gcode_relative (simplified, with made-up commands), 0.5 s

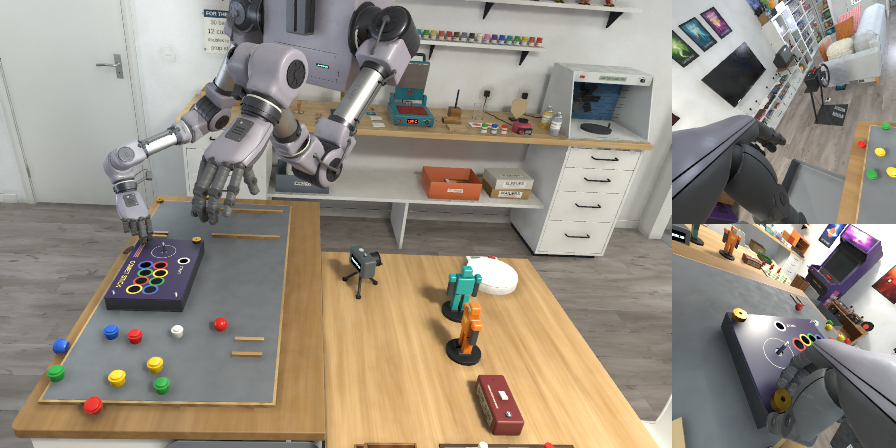R 371 -359 950, 1 -1 -100, 29 96 -1, 29, tips 15 25 124, 22 69 125, 5 69 125, -11 40 66, -27 38 59. L 589 255 1362, 0 0 -100, -100 0 0, 96, tips 15 12 123, 26 -105 124, 5 -106 125, -16 -106 122, -40 -102 103. Base. Camera 1079 794 1723, -73 -48 -48, -58 81 7

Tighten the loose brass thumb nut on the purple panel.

T1 G91 G1 X-0.4 Y0.4 Z0.2 A0.1 B0.0 C55.0 S29.2
